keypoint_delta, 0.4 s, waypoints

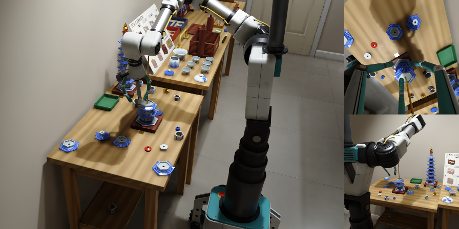R -97 816 1311, 6 99 16, -23 -14 96, 55, tips 0 -33 199, 29 17 200, -30 17 199. Base. Camera 979, 3 55 83, 100 -6 0

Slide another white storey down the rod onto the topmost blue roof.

R413526555512495491519504484t500501500i498499500m502499500 B500500500
